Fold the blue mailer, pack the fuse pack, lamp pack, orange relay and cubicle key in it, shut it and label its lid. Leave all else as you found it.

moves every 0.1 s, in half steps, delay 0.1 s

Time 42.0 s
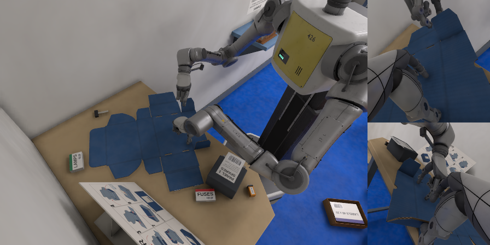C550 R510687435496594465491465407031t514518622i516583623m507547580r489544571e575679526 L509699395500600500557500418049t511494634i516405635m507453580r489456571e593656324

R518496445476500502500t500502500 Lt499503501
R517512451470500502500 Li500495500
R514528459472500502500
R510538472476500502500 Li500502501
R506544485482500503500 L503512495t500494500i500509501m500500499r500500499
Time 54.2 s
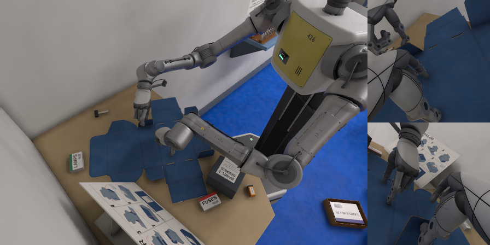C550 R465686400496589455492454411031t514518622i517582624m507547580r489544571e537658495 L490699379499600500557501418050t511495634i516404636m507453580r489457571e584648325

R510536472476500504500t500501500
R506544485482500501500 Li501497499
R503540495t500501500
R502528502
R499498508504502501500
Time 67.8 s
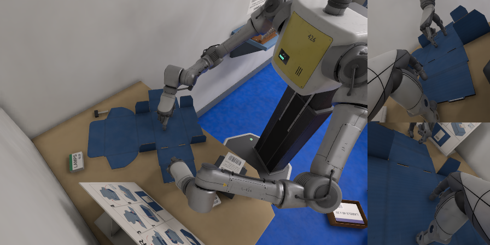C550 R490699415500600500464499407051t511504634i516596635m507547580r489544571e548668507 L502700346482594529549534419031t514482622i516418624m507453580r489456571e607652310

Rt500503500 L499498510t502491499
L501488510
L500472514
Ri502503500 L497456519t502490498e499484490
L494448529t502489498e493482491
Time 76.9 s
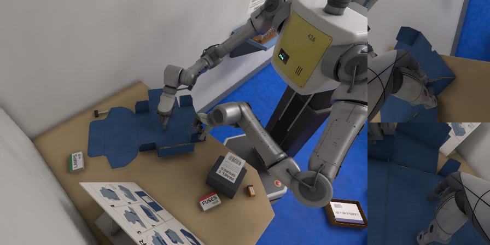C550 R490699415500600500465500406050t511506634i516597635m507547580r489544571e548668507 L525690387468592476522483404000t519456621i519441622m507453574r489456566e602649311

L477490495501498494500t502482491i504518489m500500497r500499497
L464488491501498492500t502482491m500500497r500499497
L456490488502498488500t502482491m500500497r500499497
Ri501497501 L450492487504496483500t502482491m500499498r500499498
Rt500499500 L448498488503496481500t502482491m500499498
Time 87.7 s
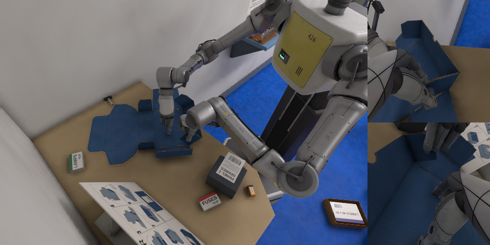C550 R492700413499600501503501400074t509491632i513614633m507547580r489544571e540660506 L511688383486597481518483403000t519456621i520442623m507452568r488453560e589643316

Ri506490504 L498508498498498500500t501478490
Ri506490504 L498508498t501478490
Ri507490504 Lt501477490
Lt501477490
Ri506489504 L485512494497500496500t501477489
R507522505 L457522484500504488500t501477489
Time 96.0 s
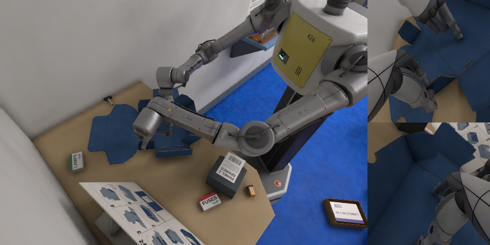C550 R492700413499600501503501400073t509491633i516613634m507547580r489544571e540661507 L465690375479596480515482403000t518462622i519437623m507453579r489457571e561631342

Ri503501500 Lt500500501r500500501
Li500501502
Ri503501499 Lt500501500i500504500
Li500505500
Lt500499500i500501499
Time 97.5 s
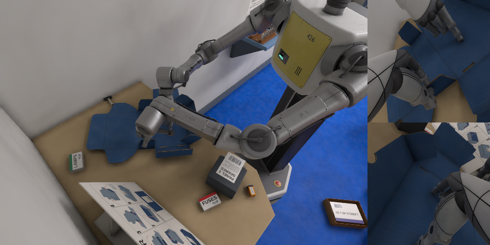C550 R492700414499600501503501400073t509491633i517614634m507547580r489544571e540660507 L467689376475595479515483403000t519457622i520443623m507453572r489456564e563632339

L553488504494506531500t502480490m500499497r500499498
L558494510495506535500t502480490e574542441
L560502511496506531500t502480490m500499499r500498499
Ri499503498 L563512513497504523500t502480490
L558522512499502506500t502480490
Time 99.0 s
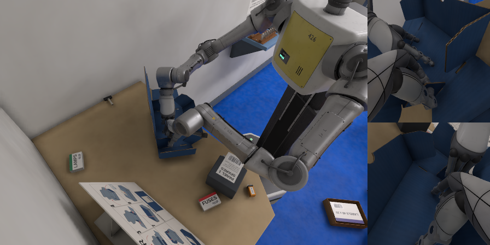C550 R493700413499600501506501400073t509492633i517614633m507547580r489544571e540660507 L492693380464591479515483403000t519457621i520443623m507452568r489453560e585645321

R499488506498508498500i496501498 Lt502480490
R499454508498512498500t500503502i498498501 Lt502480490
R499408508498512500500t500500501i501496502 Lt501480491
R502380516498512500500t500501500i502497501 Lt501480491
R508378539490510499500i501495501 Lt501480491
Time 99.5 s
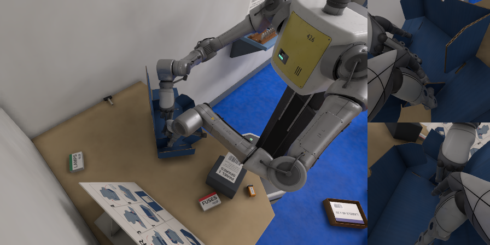C550 R492685415500600500498500400068t509494634i516609635m507547580r489544571e538656510 L492693380465591479515483403000t518457621i520443623m507452568r489453560e585645321

R511394571480506499500t500502501i501497501e512490571 Lt501480491
R516430609465498499500t500514502i501488502m500500497r500500498 Lt501480491
R522466636456492500500t500502500i500504499m500499500r500499500 Lt501480491
R526492648452486505500i500505498m500500501r500500501e606528628 L504504501t501480490
R528510637454482515500t499496498r500500501e613528605 Lt501480490
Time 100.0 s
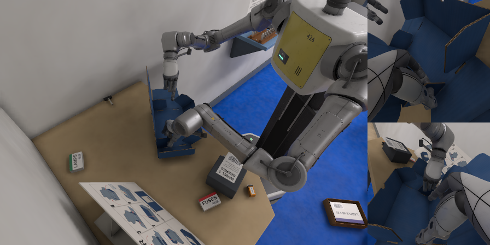C550 R496669438499597474499474403056t510502635i517600638m507547579r489543571e547657531 L492693380465591479515483403000t518457621i520443623m507452568r489453560e585645321

R529538601464476532500t500500499e605532567 Lt501480490
R529558562476474544500e588534534 Lt501480491
R525558533486476542500 Lt501480491
R519544517493482533500t500507501i500501500m500500499r500500499 Lt501480490
R509522509497490519500t501519501i500489502m500500496r500500497 Lt501480490
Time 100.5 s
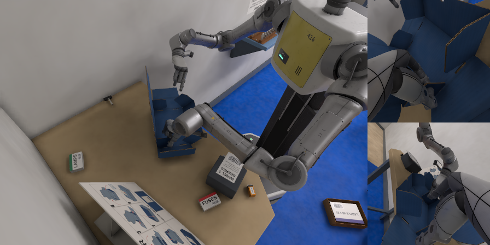C550 R502679457479584449530456415058t510500634i517601637m507547580r489544571e572665548 L492693380465591479515483403000t518457621i520443623m507452568r489453560e585645321

Rt500499500i500506498m500499500r500500501 Lt501480490
R502500500i500507498m500500501r500500501 Lt501480491
Ri499507498m500500502 Lt501480491
Ri500499499 Lt501480491
Rt500502500i500499500 Lt501480491
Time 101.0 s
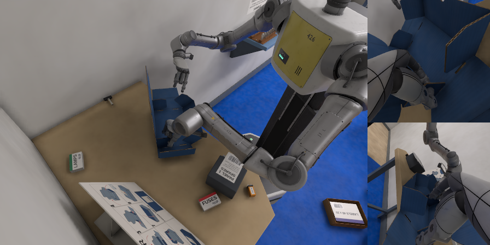C550 R502681458477582448534457417058t510501634i516602636m507547580r489544571e575667548 L492693380465591479515483403000t518457621i520443623m507452568r489453560e585645321

R502498498t500515501i500487502m500500498r500500498 Lt501480491
Rt500499500i500500499m500500501r500500501 Lt501480491
Rt499502500i500498500m500500501r500500501 Lt501480491
Rt499492499i500506499m500500501 Lt501480491
Ri500503499 Lt501480491i505521486
Ri500502499 Lt501480491
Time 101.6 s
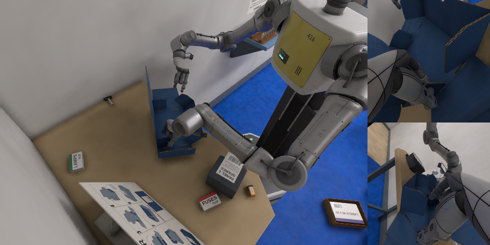C550 R502681457477582448534457417053t511505635i516600636m507547580r489544572e575667548 L492693380465591479515483403000t518457621i520443623m507452568r489453560e585645321

Rt500503501i500505499m500500502 Lt501480491
Rt505529503i503515496m499501519r500499509 Lt501480491
Rt510562496i507536485m497536551r498510537 Lt501480491
Rt516584476i510544474m498594543r494556556 Lt501480491
Rt515572467i509531478m499612505r492601530 Lt501480491
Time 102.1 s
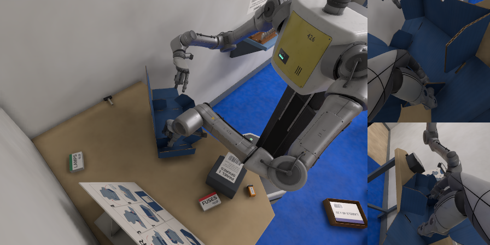C550 R502681457477582448534457417039t515530637i519620630m505551607r489543587e575667548 L492693380465591479515483403000t518457621i520443623m507452568r489453560e585645321

Rt509541473i506514487m501578477r494598493 Lt501480491
Ri503507493m501530479 Lt501480491
Rt502507492i501504495m500508492 Lt501480491
Rr500505495 Lt501480491
R502514500499502504500t501503497 Lt501480491
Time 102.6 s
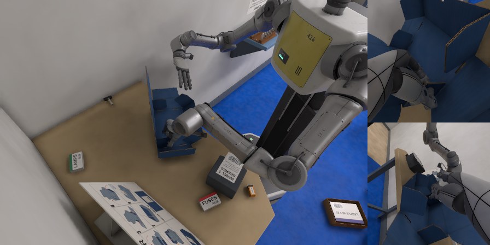C550 R502681457477582448534457417042t530602604i529654606m505665611r481654608e575667548 L492693380465591479515483403000t518457621i520443623m507452568r489453560e585645321

R502536500497502508500 Lt501480491
R500554498498502510500 Lt501480491
R498558498498502512500 Lt501480491
R494552499499502506500 Lt501480491
R492540499500502498500 Lt501480491
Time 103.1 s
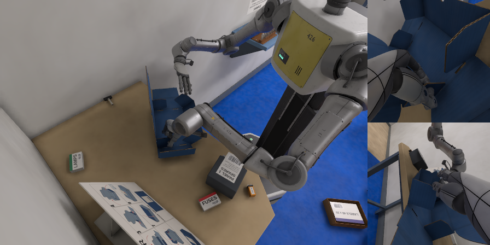C550 R502690457470579447536458417040t530605601i529655604m504666610r481657605e580670546 L492693380465591479515483403000t518457621i520443623m507452568r489453560e585645321

R489526496502500486500 Lt500480491
R489518494505500477500 Lt500480491
R485512494506500473500 Lt500480491
R481508493506500475500 Lt500480491
R473506492504500483500i500499502 Lt500480491
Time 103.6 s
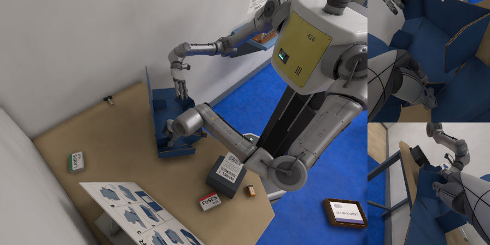C550 R499698456481583448530455416040t530605601i529655603m504666610r481657605e575670542 L492693380465591479515483403000t518457621i520443623m507452568r489453560e585645321

R462508491i500499502 Lt500480491
R460512490i500499502 Lt500480491
R460518490i499498503 Lt500480491
R462524489i500496505 Lt500480491
R466528491 Lt500480491
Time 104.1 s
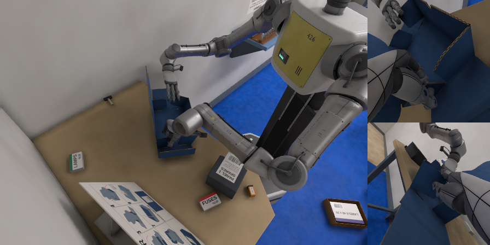C550 R490700454488585449526453416042t530605601i528659600m504666610r481657605e565668536 L492693380465591479515483403000t518457621i520443623m507452568r489453560e585645321

R483532492507500491500i502495507 Lt500480491
R503538495510500474500i503494507 Lt500480491
R516534498509500468500i504492510 Lt500480491
R522532499510500470500i504490511r499499501 Lt500480491
R519528491511498480500i505492510r497495506 Lt500480491
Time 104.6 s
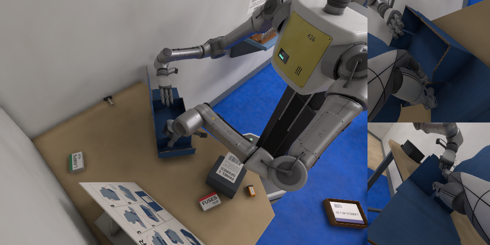C550 R487706453501586450519450415042t530605601i525659599m504666610r483661599e558667531 L492693380465591479515483403000t518457622i520443623m507452568r489453560e585645321

R513526482511498490500i506491510r496494507 Lt500480491
R510524482i506492510 Lt500480491
Ri507491511r495492510 Lt500480491
R506522499i507490512r494492511 Lt500480491
Ri508489513r494491512 Lt500480491
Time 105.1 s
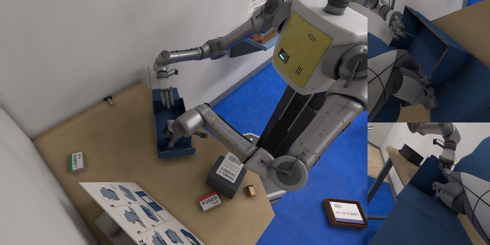C550 R489707450510586450515449415042t530605601i525660598m504666610r485663596e556667528 L492694380465591479515483403000t518457622i520443623m507452568r489453560e585645321

Ri508488514r493490513 Lt500480491
Ri509488514r493489514 Lt500481491
Ri509487515r492488514 Lt500491496i502510494
Ri510486515r492487515 Lt500501500i500500501
Ri510484517r491487515 L498498500i500499500
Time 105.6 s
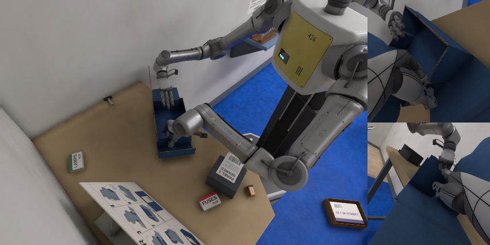C550 R489706449510586450515449415042t530605601i526659600m504666610r484662598e556667528 L492694380465591479515483403000t518457622i520443623m507452568r489453560e585645321

Ri510483517r490487514 L498496500
Ri510483517r490486516 L498486500
Ri510483517r491484516 L500472500
Ri510483516r491483518 L500452500t500503500i500497500
Ri510484515r491481519 L498434500t499505500i499494500m500501504r500502504
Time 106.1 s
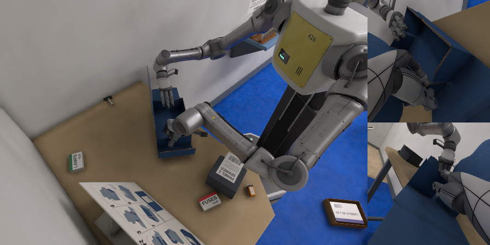C550 R489705449509586449515448416040t530605601i527656604m504666610r482661600e556667528 L492691380465591478515483403000t518459622i519441623m507452568r489453560e584644320

Ri511485514r491482517 L506414497507498491500
Ri511485514r490483516 L519396491519496479500t500502500m500501506r500501505
Rr490483516 L526386486528494472500t500503500i500497500m500500503r500501505
Ri511485513r490483516 L528390486530494469500t499506500i499494500m500500502r500501505
Ri511484514 L521420489523496476500t499509500i499492500m500500502r500501504
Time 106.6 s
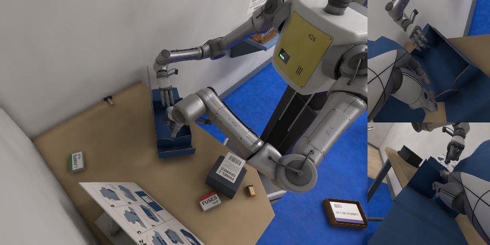C550 R489705449509585449515448416040t530605601i528656604m504666610r482657604e556667528 L496668378476596488516492402004t517464622i519435623m507453574r489455566e582632315

Rr490482516 L509462495t499508500i499492500m500500506r500501503
Ri511485513r490483515
Ri511486512r490483515 Li500498500r500500501
Rr490483514 L498500502
hold
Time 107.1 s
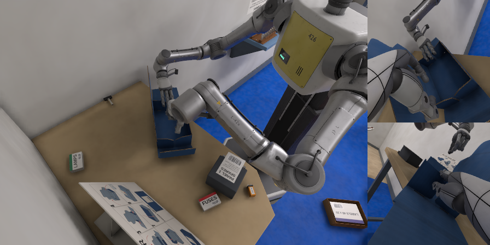C550 R489705449509585448515448416039t530605601i529654605m504666610r481656606e556667528 L500658377486599497517500401019t516474622i517425623m507453580r489457571e582628312

Rr490484514 L498500502
hold
L496502501
hold
hold
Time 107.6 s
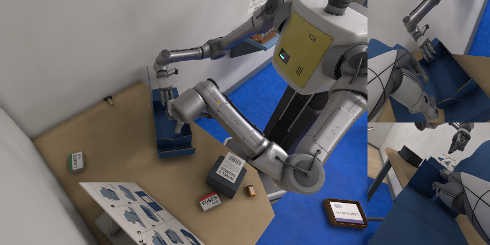C550 R489705449509585449515448416039t530605601i529654605m504666610r481656605e556667528 L500658377486599497517500401019t516474622i517425623m507453580r489457571e581628312

hold
Lt500501501i500498502m500500501
Ri509486513 Lt498507507i500489509m499499514r500501506
Lt496520512i502476512m498484538r499500527
Lt494528510i503469508m499451550r498472554
Ri509486513r491484515 Lt495527503i506477502m501439537r498441552
Li506492499m501454514r500433528
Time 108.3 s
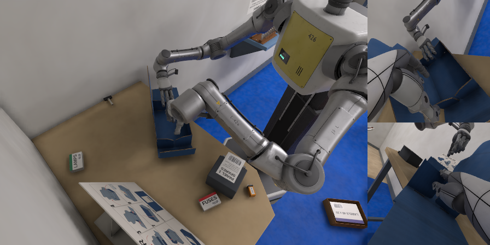C550 R489705449509585449515448416040t530605601i529655604m504666610r481656605e556667528 L500658377486599497517500401060t511493634i519399636m505435621r488455604e581628312

Rr491484515 Li504497499m501478501r501457504
Ri509486514 Lt500503499
Lr501495499
Lt500501500
Ri508484516
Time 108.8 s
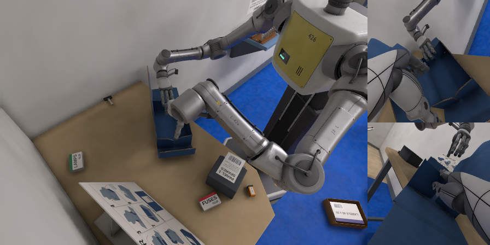C550 R489705449509585448515448416041t530605601i530657602m504666610r481657605e556667528 L500658377486599497517500401104t509510633i525388635m506388635r489386632e581628312

Ri508483516 Lt500498501i500501501m500502500r500503500
L500502486504500497500i500502501
L502506461511500494500t500497501m500501500r500500499
L504508443515500492500t501496500i500504500m500503500r500502500
L504508435517500491500m500504500r500504500
L503508437515500494500t501496500i500503500m500505500r500506500
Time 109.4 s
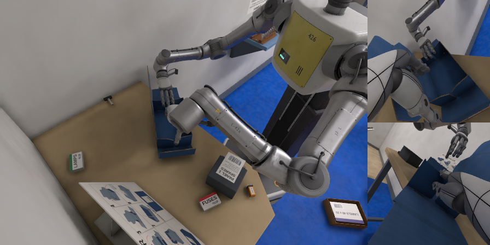C550 R489705449509585448515448416040t530605601i529655605m504666610r481657605e556667528 L500659371489599504517506402100t509506634i525391636m506390635r489389631e584628310

Ri508485513 L503508439515500492500m500502500r500506500
L504510443515502492500t500487501i500508501m500504500r500505500
Rr491484514 L504514445513502494500t500497500i500503500r500502500
Ri507486513 L505520449510500497500t500498499i500502499m500505500r500504500
Ri508487512r491483514 L505522453508500497500t500500499i500502499m500505500r500504500
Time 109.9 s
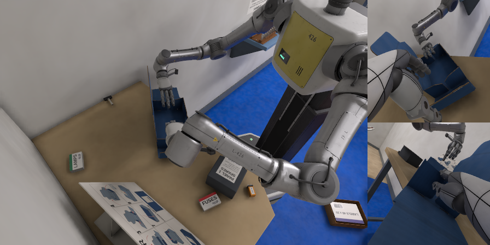C550 R489705449509585448515448416039t530605601i529653606m504666610r481657605e556667528 L502661355495598518517519403083t511496635i525399636m506396635r489397631e589629307

Rr491484514 L504526457506500497500t501497500i500504500m500505500r500505500
Ri507486513 L502530461504500499500t501496500i500505500m500505500r500504500
Rr491486513 L503534463504500499500t501495500i500505500m500505500r500505500
Rr491484514 L503536467504500499500i500505500m500505500
Rr491485514 L502538473504500501500t501495500i500505500m500505500r500505500
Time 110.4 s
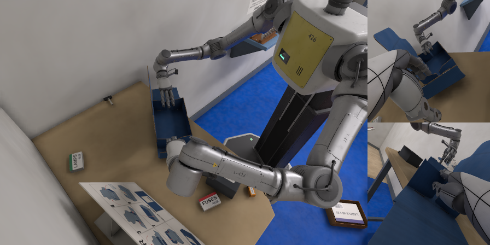C550 R489705449509585449515448416039t530605601i529654605m504666610r481656605e556667528 L504668344496597524517524405074t511494634i525404635m506404635r489404631e592631306

L501542482506500501500t500495500i500503500m500501500r500505500
L499550494510500502500t501486500i500507500m500504500r500505500
Rr492484515 L497558507514500502500t500498500i500502500m500503500r500502500
L492556529525500504500t500498500i500504500m500505500r500503500
L487552561539500506500t499500500i500501500m501500500
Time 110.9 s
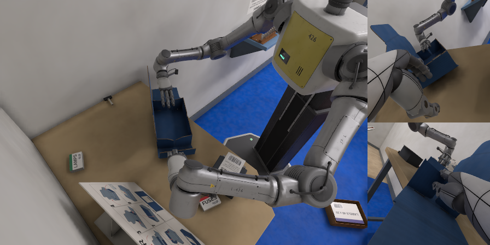C550 R489705449509585449515448416039t530605601i529654605m504666610r480657604e556667528 L504680340495594532516533407056t513483634i525411635m506410635r489411631e592637309

Ri507487513r492483515 L484536583546500507500t500492500i500504500m500501500
L483514589542498508500t500501500i501500500
Rr492483515 L484496585535498507500t500496500i500504500m500503500e489534538
L485488577529500506500t500503500i500501500m500503500r500501500
Ri508486514 L486484569523500505500
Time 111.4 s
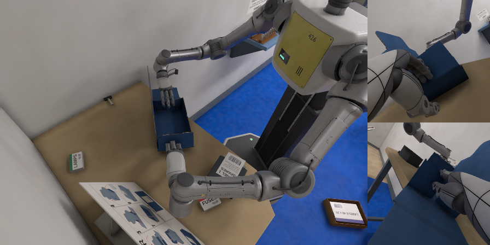C550 R489705449509585449516448416040t530605601i529656604m504666610r481655606e556667528 L500686360489577563514564425052t513482634i525415635m506413635r489413631e589649321

L488484567517500504500t500502500r500502500
Ri508485515r492485514 L489482562510500501500
Ri508484515 L488482556i500501500r499500500
Rr492485514 L489484548496500499500i500501500m500500501r500501500
L491488538488500498500
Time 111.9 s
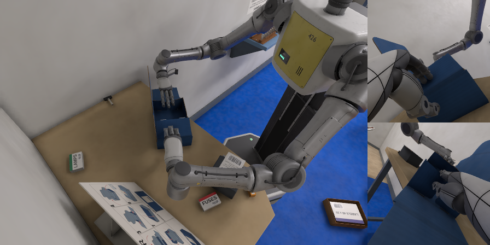C550 R489705449509585449515448416040t530605601i528656603m504666610r481657605e556667528 L498681376488567573512574434052t513483634i525415635m506416635r489415631e588654327

L494494527475500498500t500498500i500501500r500502500e498482484
Ri509486513 L495500521463500495500t500493500i500503500m500501500r500502500
L497506519453498495500t501489499i500506499m500503499
L496512517449494497500t501485498i499509499m500505499r500502500
Rr493484515 L498518516446492506500t500503500i500499500m500502500
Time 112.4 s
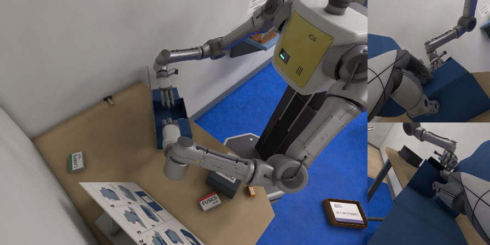C550 R489705449509585449515448416040t530605601i528655605m504666610r481657605e556667528 L496681383490584554514555418043t514477634i525419635m506417635r489417631e587649324

Ri510486512 L499524518447492514500i500498501
L498530516451492521500t499507501
Ri510487512 L500532512455492527500t500502500i500499500
Ri510486512r492483515 L501530504465492534500t500498500i500501500r500504500
Ri510487512 L500528500474494542500t501491499i500505500m500502500r500506500
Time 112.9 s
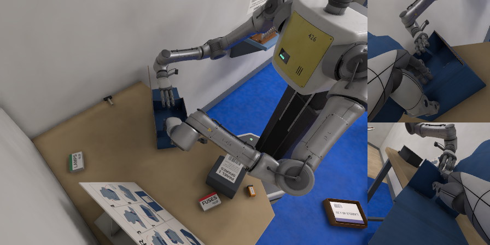C550 R489705449509585449515448416039t530605601i528654605m504666610r482657605e556667528 L496688384475596511517516403046t513480634i525418636m506419635r489418631e588646319

L499524496485494547500t501492499i500505499
Ri510486513 L497520492493496550500t500493499i500505499m500502499r500503500
Ri510487513r491485513 L497516490500496544500t500493499i500505499m500503499r500502500
L497514490506496538500t500493499i500505500r500502500
L497512490508496527500t499494499i499506499m500502500
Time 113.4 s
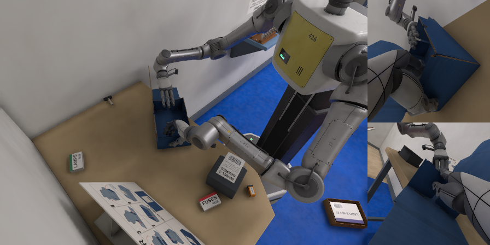C550 R489705449509585449515448416040t530605601i529656604m504666610r482655607e556667528 L494692383440580498517511402036t515473633i525422635m506421634r489425631e602657318

Ri510486513 L497508490509496517500t499493499i499507499m500503500r500502500
L499506490507498509500t499493499i499507499m500503500r500502500
Ri510486514r490486512 L499504490505500503500t499493499i500508499m500503500r500502500
Ri509485514 L499504490504500501500t499492498i500509498m500504499r500503500
Rr490486513 L497506492502500500500t498492498i499511498m500504500r500503500
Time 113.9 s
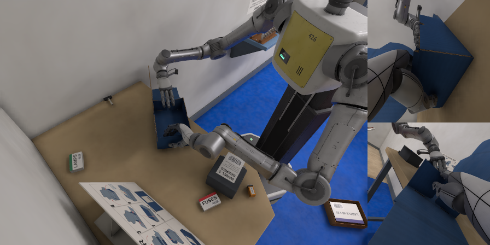C550 R489705449509585449515448416041t530605601i529657603m504666610r482655606e556667528 L494693381429571502517520404024t516466633i525426635m506426634r489428631e610662318

Ri509485514 L499508494t498492498i499513497m500505499r500503500
Ri509484514r490487512 Lt498492498i498513497
Ri509484514 Lt498490497i498514496m500505499r500503500
Lt498489497i498514496m500506499r500504499
Ri509484514 L497506494t498487496i499515496
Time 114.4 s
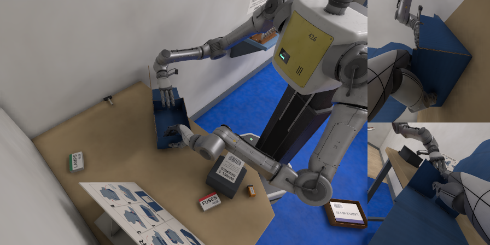C550 R489705449509585449515448416039t530605601i529654605m504666610r481657605e556667528 L494693381429570503517521404019t516463632i525428635m506429634r489431632e610661318

Ri509484514 Lt497486496i499515496m500506498r500504499
Rr489486513 L497508496t497485495i498516495m500507498
Ri509484514 L499510496498498502500t497484495i498517495r500504499
L499512496499498504500t497483494m500508498r500505498
L499516496t497482493i498517494m499508497
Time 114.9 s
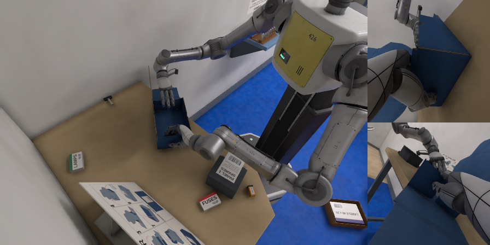C550 R489705449509585449515448416039t530605601i529654605m504666610r481657604e556667528 L494693380428570503517521404016t517462632i525430635m507431635r489432632e611661318

L499518496499498504500t496485494i498514495
Ri509485514r490485514 L500520498499498504500t495488496i498511497m500506498r500504499
L500522498499498504500t494491497i498509497m500505498
L500524498499498504500t494492498i499507498m500504499
Ri510486514 L500526498499498506500t494493498i499505498m500503499
